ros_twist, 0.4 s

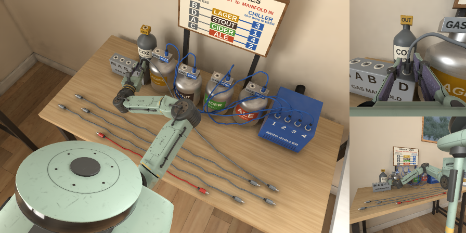R 823 331 907, 98 20 -1, 20 -98 8, 28. Base. Camera 65 -249 1950, 47 23 -85, 46 -89 1

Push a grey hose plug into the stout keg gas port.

twist: {linear: {x: -0.134, y: -0.092, z: 0.016}, angular: {x: 0.22, y: 0.30, z: 0.60}}
gripper: {position: 0.028}
cmd_vel: {linear: {x: 0.000, y: 0.000}, angular: {z: 0.000}}
